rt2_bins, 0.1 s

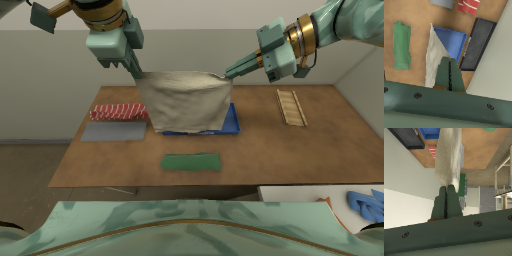R 435 -101 342, 16 76 -63, -97 -1 -25, 2. L 429 139 347, 25 1 -97, 97 1 25, 2. Base. Head 0 58. Camera 140 0 545, 53 0 -85, 0 -100 0

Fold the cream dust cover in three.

0 128 128 128 128 128 128 252 128 128 128 128 128 128 255 128 128 128 128 128
